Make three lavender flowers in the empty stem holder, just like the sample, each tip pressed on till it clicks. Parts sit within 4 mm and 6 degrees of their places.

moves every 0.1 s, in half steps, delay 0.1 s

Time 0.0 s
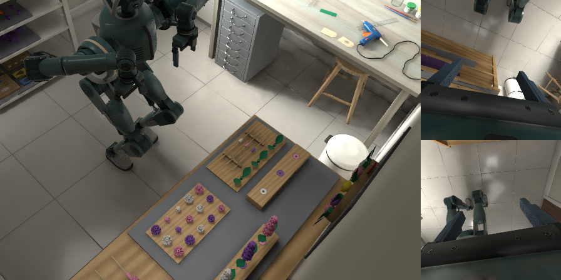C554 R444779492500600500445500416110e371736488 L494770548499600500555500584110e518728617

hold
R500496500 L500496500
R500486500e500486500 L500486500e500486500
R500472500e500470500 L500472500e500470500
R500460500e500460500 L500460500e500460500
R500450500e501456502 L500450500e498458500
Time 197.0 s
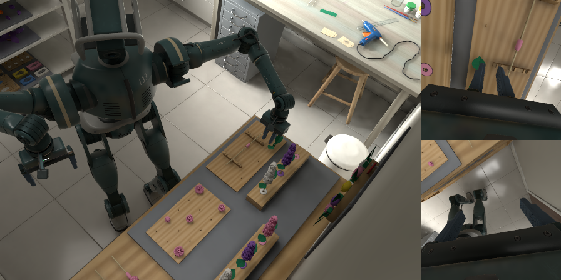C554 R404745391500600500414500448110e336703420 L581822485491599491427499568023e555747554

L465496493527500476500
L465496491527502476500
L465496491526502478500
L465496491526500478500
L463496493527500476500
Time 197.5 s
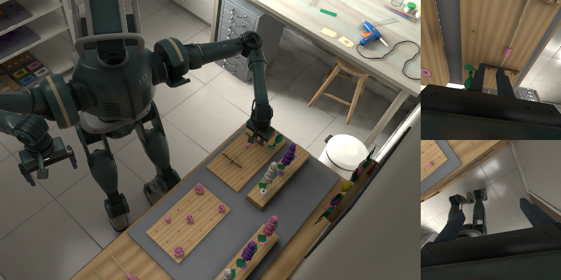C554 R404745391500600500414500448110e336703420 L572821483514598516427499569023e559747544

L463496491527502476500
Re500500500 L465496491526502478500e518492428
L469496492521502481500e515492434
L475496494517500484500e509496442
L482498497513500489500
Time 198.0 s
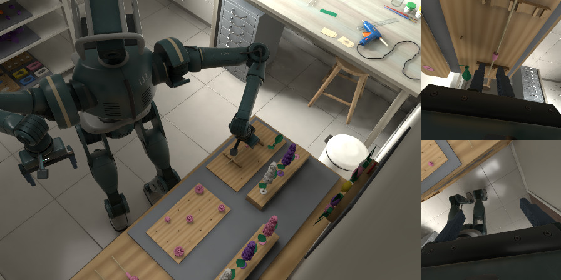C554 R404745391500600500414500448110e336703420 L563820481534586537428499570023e563745526

L490498498508500494500
L494500499
L498500500
hold
hold
L501508502
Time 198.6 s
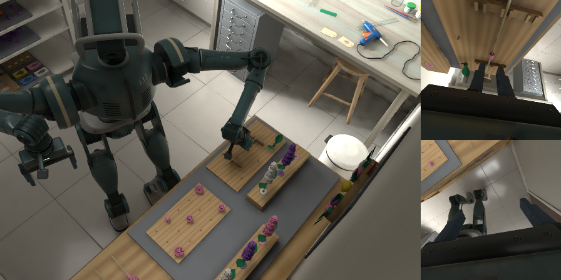C554 R404745391500600500414500448110e336703420 L561819481538583541428498570023e564745523

L503516503
L507530506
L510540509
L513544514
L514540516
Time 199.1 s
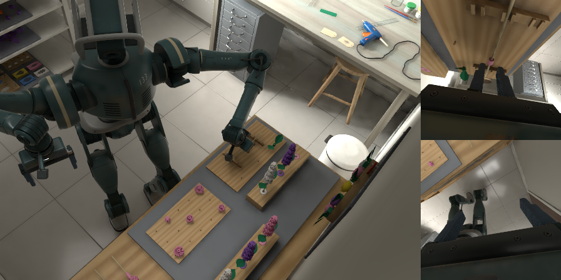C554 R404745391500600500414500448110e336703420 L563826483538583541428498569023e564748523

L511528513
L506518508500500500500
L503508503
hold
hold
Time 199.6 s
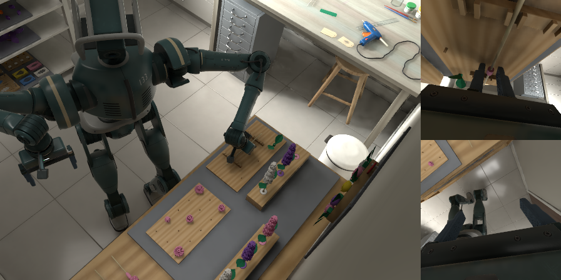C554 R404745391500600500414500448110e336703420 L565832485538583542428498569023e564750524

L500500500500500500487
hold
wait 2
L500500500500500500497
hold
hold
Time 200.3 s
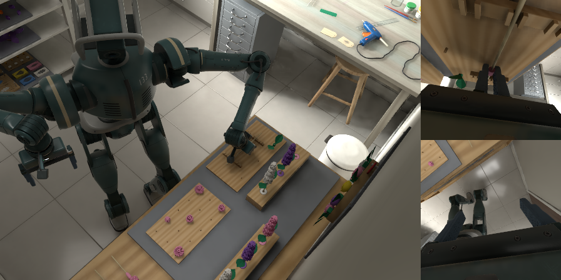C554 R404745391500600500414500448110e336703420 L565832485538583542428498569011e564750524

hold
L500490500
L500476500
L502458500498498501500
L504446501496498501500
L508450500491496504500
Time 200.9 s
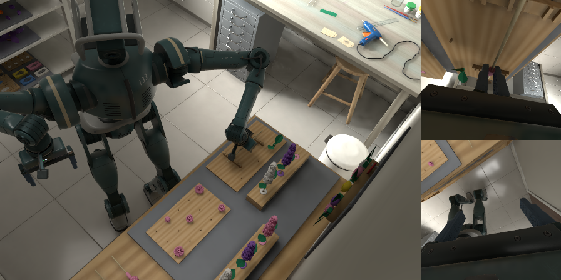C554 R404745391500600500414500448110e336703420 L565824485537584540428499569011e563747528

L515460498484492506500
L519470499477490509500
L523476498470488511500
L525476498468486511500
L525476498468486511500
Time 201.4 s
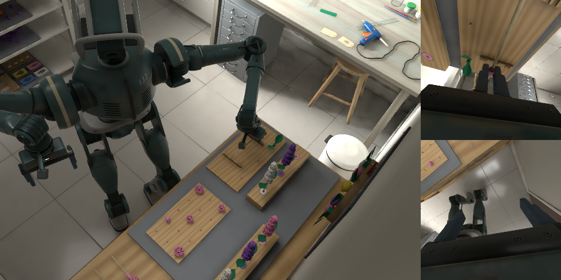C554 R404745391500600500414500448110e336703420 L570815484526594523421507560011e559746544

L526476496468488511500
L526476496468488511500
L525476498468486511500
L525476498468486512500
L526478496468486512500
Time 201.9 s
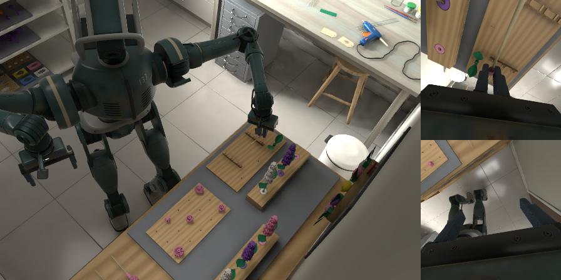C554 R404745391500600500414500448110e336703420 L577809483514599496412515546011e553748557

L526480496468486511500
L526480496468488511500
L526482496468488511500
L526486496468486511500e480516524
L525488498468486512500e480518524
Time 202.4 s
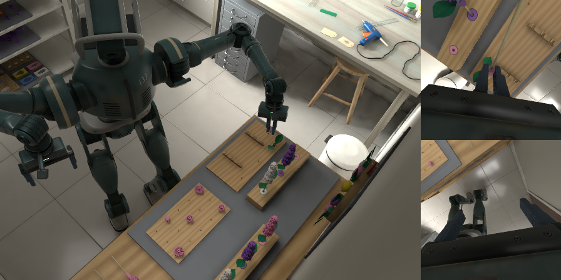C554 R404745391500600500414500448110e336703420 L584804482506594468406516529011e547750566

L526490496468488512500e483516518
L528490497468488511500
L528490497468486511500
L528490497468486511500
L527492499468486511500
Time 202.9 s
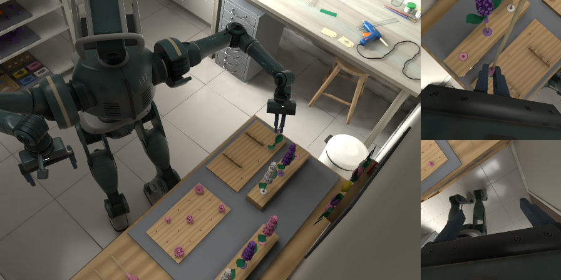C554 R404745391500600500414500448110e336703420 L592801481502581441401512512011e543754570

L528492497466486510500
L528490497466488510500
L527490499468488511500
L523492498473488510500
L519494499478490507500e496522499
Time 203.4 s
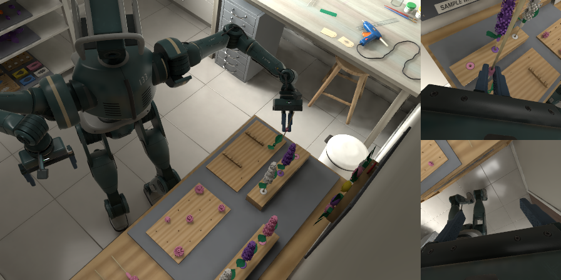C554 R404745391500600500414500448110e336703420 L599798480504561421400503497011e541757571

L513494499484494504500
L509496498491496504500
hold
hold
hold
L505500495
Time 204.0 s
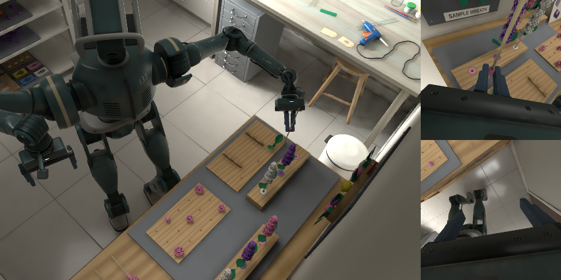C554 R404745391500600500414500448110e336703420 L601798480505554416400499494011e540760571

L513502489
L524502477
L535504468
L543502461e547460452
L545504462e546454448
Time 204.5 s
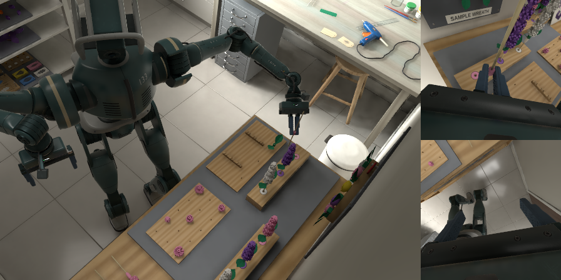C554 R404745391500600500414500448110e336703420 L608798474505554416400499494011e548754563

L535512470e535466453
L524518479498500500500
L513518491
L504516499
hold
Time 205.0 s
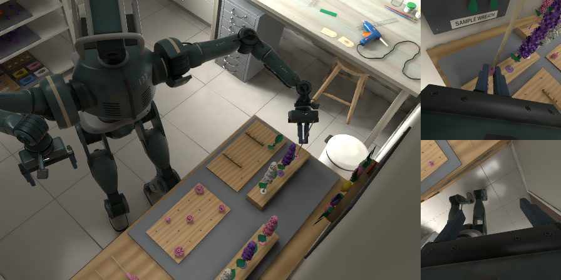C554 R404745391500600500414500448110e336703420 L615802468505554416400499494011e554748555

hold
hold
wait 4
L499504496502500499500
L500510494
L501520496
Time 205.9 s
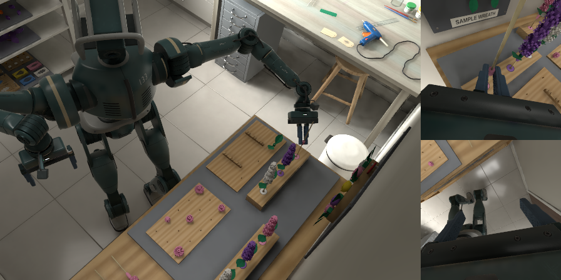C554 R404745391500600500414500448110e336703420 L615803468505555417400500494011e555748554

L502526500
L501530502
L501528502
L500524502
L500518502e501504494
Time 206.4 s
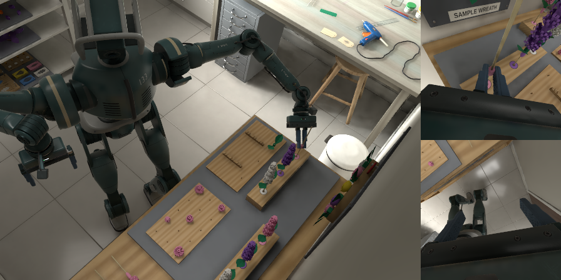C554 R404745391500600500414500448110e336703420 L615810468505555417400500494011e556747551

L501510502e500506498
hold
hold
hold
L500504500498498500500
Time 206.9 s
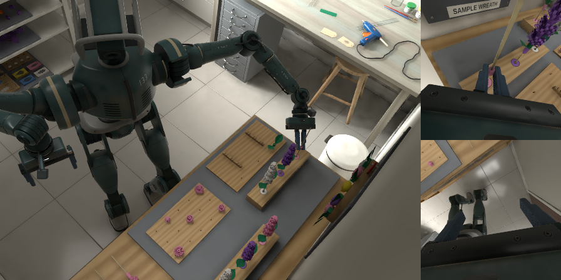C554 R404745391500600500414500448110e336704420 L615812469505555417400500494011e556748551

L500508500
hold
L500502500500500500514
hold
hold
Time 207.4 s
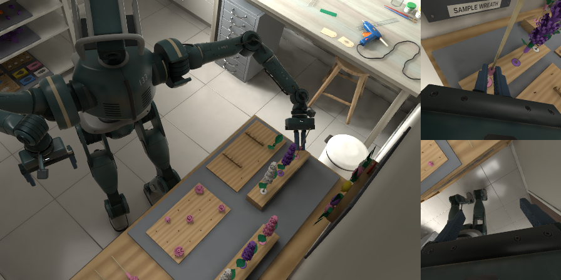C554 R404745391500600500414500448110e336704420 L615813469506555416400500493021e557748551

hold
hold
hold
L498498510
L496496522
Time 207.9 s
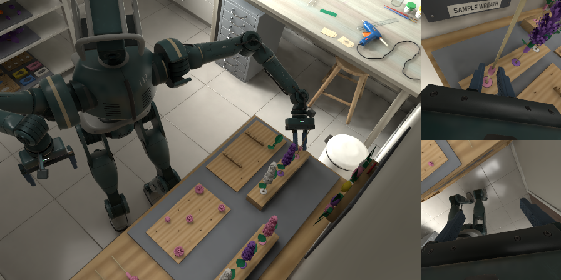C554 R404745391500600500414500448110e336704420 L615813469506555416400500493025e556748551

L496492538500502500500
L492492547502506499497
L488498540507510498500
L483504527509516498500
L477510517513524497500
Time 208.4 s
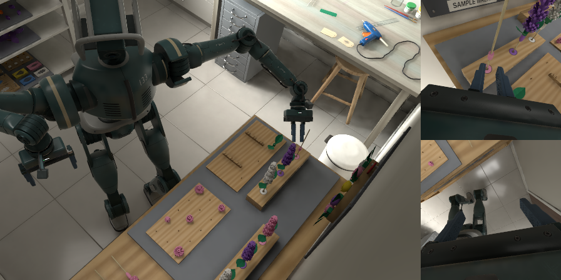C554 R404745391500600500414500448110e336704420 L612812479500557418400501501022e552750558

L474514512518528494500
L473516510518530494500
L470518511518530494500
L472516511518530494500
L472514511518532494500
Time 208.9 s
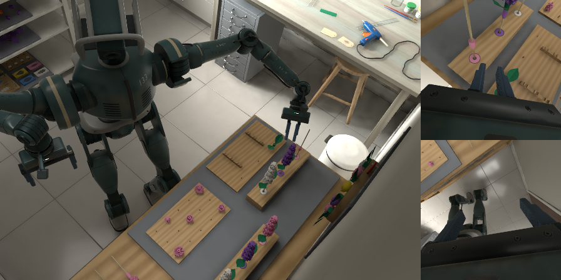C554 R404745391500600500414500448110e336704420 L604816482482570431404504529022e554749555

L472516511518532494500
L472518511518530494500
L470516511518530494500
L472514511518530494500
L477512511516526494500
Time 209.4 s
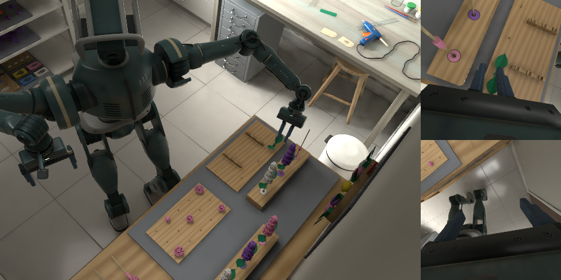C554 R404745391500600500414500448110e336704420 L597820486469582451417503556022e556748551

L482510508514520495500
L486508505509514498500
L491506504504510499500
hold
hold
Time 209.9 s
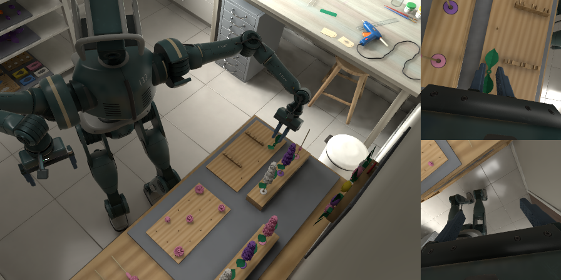C554 R404745391500600500414500448110e336704420 L593822487466586461425500566022e557747550

hold
L502510500
L501522502
L500538502
L500550502
Re500500500 L500544500e506512483
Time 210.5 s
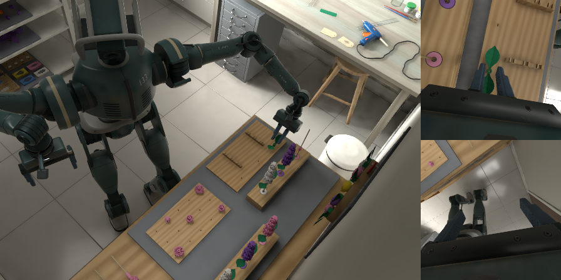C554 R404745391500600500414500448110e336704420 L593828488466586461425500566022e558748547

L500530500
hold
L500502500
L500502500502500499488
hold
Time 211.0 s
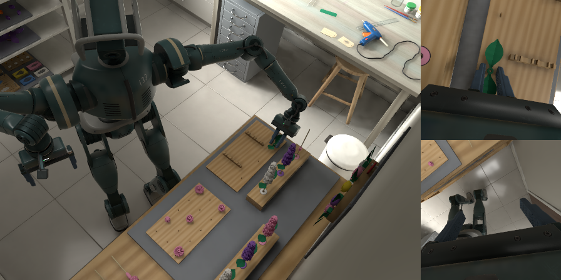C554 R404745391500600500414500448110e336704420 L593833488466586462425500566022e559749546

L500502498500500500500
hold
hold
hold
L500492500
L500480500
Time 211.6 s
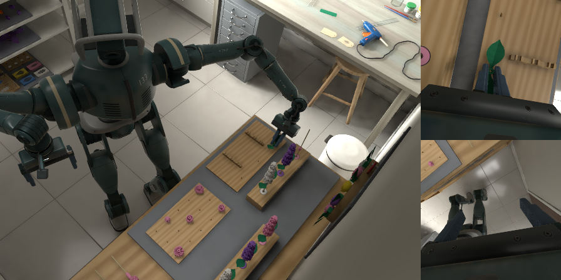C554 R404745391500600500414500448110e336704420 L593833488466586462425500566011e559749546

L502458499
L504436499
L507418496
L512406493
L515400491
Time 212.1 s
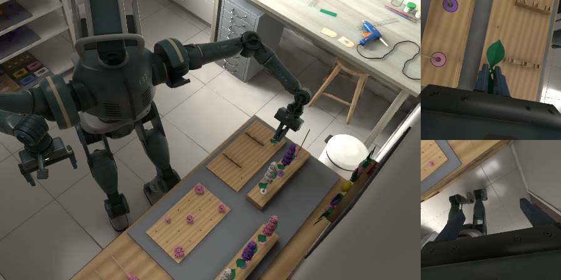C554 R404745391500600500414500448110e336704420 L595817487466586462425500566011e556748551

L517398492
L517398492
L515400489
L518402486
L521406483
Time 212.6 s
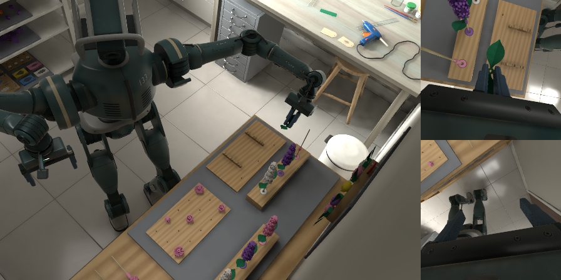C554 R404745391500600500414500448110e336704420 L600789485466586462425500566011e558744547

L524424479
L527444476
L524466477e512474453
L517482484
L508492494
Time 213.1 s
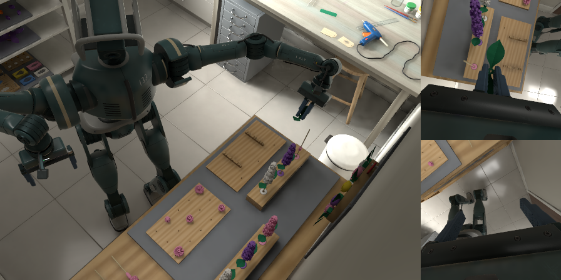C554 R404745391500600500414500448110e336704420 L606773479466586462425500567011e561738535

L502498499
hold
hold
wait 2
L500502500
hold
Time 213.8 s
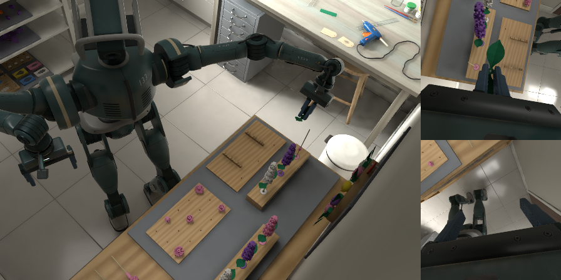C554 R404745391500600500414500448110e336704420 L607773478466586462425500567011e561738535

L500502500
hold
hold
L506500491
L515500481500498500500
L525500465500496498500
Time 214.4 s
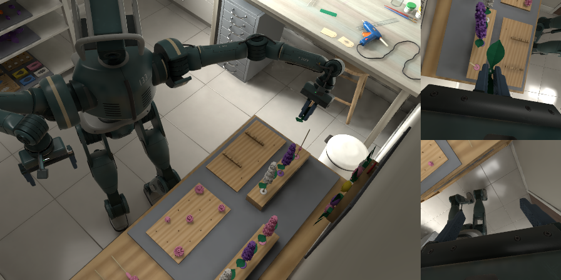C554 R404745391500600500414500448110e336704420 L609773476467586462425500566011e562737532

L534502457500496498500
L528508464500498500500
L517516475500498500500
L509524490
L502532499
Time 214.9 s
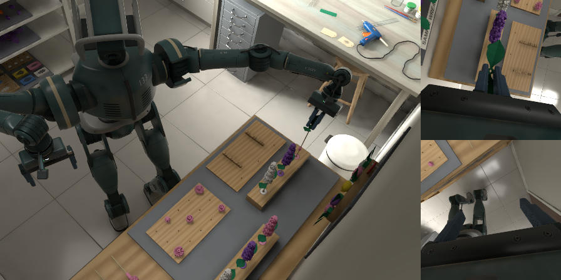C554 R404745391500600500414500448110e336704420 L615775469468587461423500564011e563736518

L501550502
L501570502
L500584500
L500588502
L501584502
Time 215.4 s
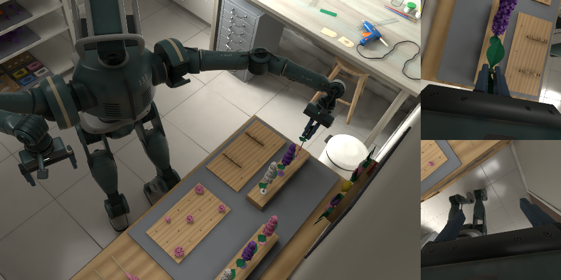C554 R404745391500600500414500448110e336704420 L615793469468587461423500564011e564743520

L501574502
L500552500
L500532500
L500514500
L500504500500500500511
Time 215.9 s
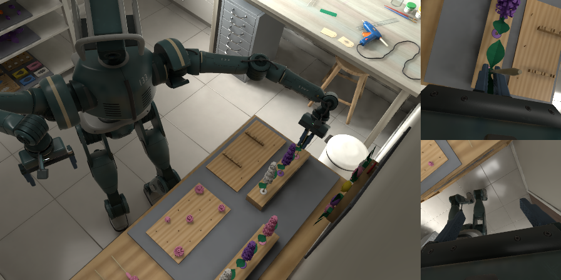C554 R404745391500600500414500448110e336704420 L615808469468587461423501564011e564750520

hold
hold
hold
hold
hold
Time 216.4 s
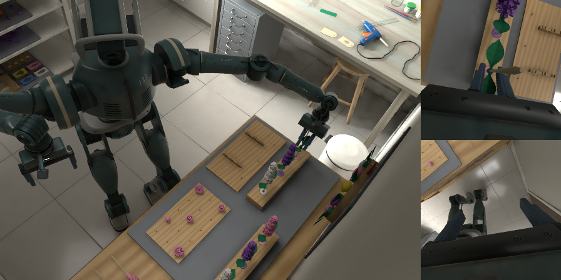C554 R404745391500600500414500448110e336704420 L615808469468587461423501564022e564750519

hold
L503490505
L508480510
L513464516
L513454522500500500523
L500458531
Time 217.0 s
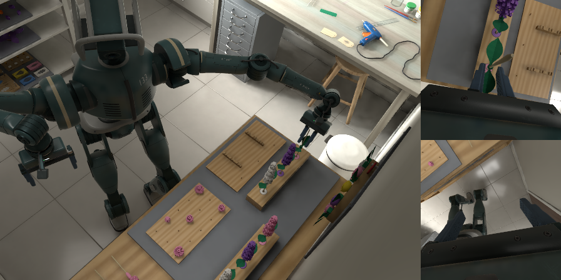C554 R404745391500600500414500448110e336704420 L617802472468587461423501564022e564747519

Re500500500 L484472539e493478566
L462488544
L444498543500498500500
L432506524500494500500
L422512497500488500500
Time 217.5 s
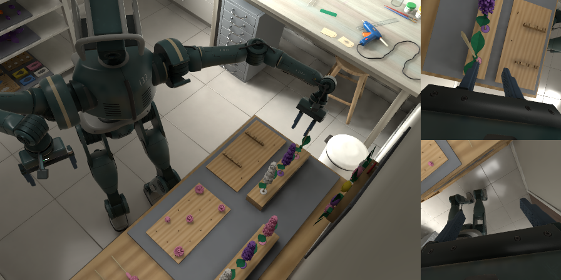C554 R404745391500600500414500448110e336704420 L607797483469587461422501563045e559745544

L417518470500484500500
L415520453500482500500
L415522445500482502500
L415524445500480502500
L415524445498480500500
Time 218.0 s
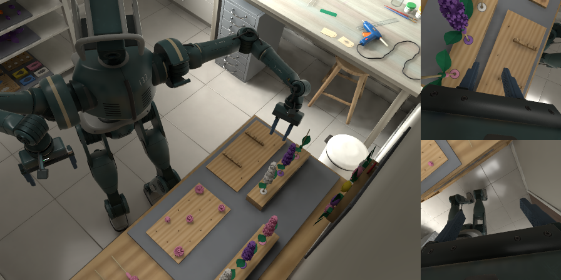C554 R404745391500600500414500448110e336704420 L587802474475587457414501551045e554747555

L413522445498480500500
L415522445500480502500
L415524445500480502500
L415524445498480500500
L415522445498478500500
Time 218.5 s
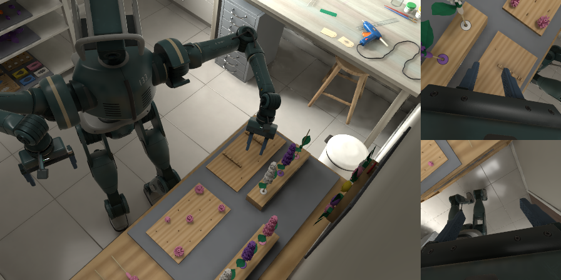C554 R404745391500600500414500448110e336704420 L560809458485586452405501532045e554748555

L415522445498478501500
L415524445500478502500e527498441
Re499498498 L415522443500478500500e530496423
L415522443498478500500e530502407
L417522444498478501500e525508401
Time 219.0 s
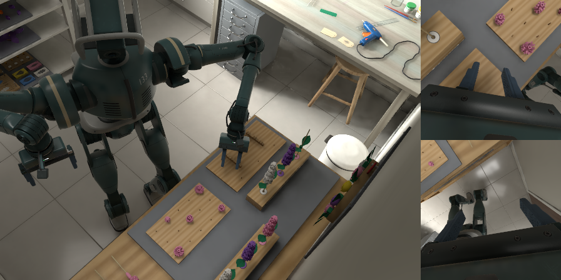C554 R404745391500600500414500448110e336704420 L536815443494586449401501513045e562748536

L417520446498480501500e518512389
L424518450498482501500
L436516459498484501500
L456510472498488501500
L473506483498492500500
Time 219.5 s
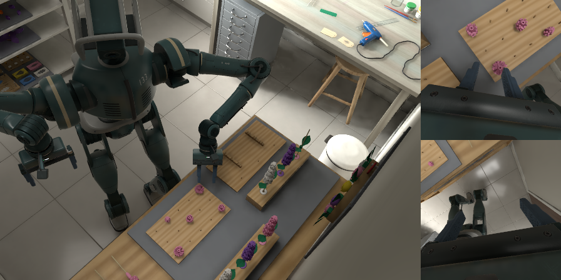C554 R404745391500600500414500448110e336704420 L516820430502586448400500497045e563753511

L488504491500496500500
hold
L500500500
hold
hold
L500508500
